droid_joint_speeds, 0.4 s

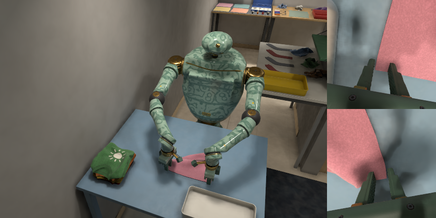R joints 86 8 -91 45 114 -97 -12, 613 -105 18, -5 0 -100, 98 -19 -5, 24. L joints 87 9 -94 43 116 -96 -23, 619 127 16, -6 0 -100, -100 -6 6, 27. Torso joints 283. Base. Camera 1433 199 1072, -74 -29 -60, -36 93 -2

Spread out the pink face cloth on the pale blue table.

[-0.02, -0.03, 0.00, -0.06, -0.02, 0.02, -0.04, 0.78, -0.02, -0.04, 0.01, -0.08, -0.01, 0.01, -0.05, 0.78, 0.000, 0.000, 0.000, 0.000]
